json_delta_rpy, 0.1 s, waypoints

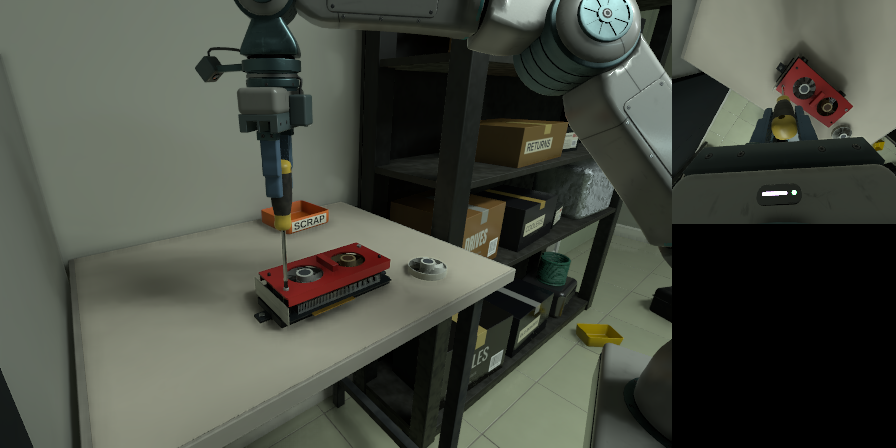R 573 245 217, -1 -1 -100, 46 -89 1, 31. Base. Camera 229 559 332, 58 -74 -35, -78 -62 0

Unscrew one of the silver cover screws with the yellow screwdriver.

{"arm": {"position": {"x": 1.1, "y": -1.4, "z": -2.1}, "rotation": {"roll": 0.3, "pitch": 0.3, "yaw": 5.5}, "grip": 0.00}, "base": {"forward": -1.2, "left": 0.0, "turn_left": 0.0}}
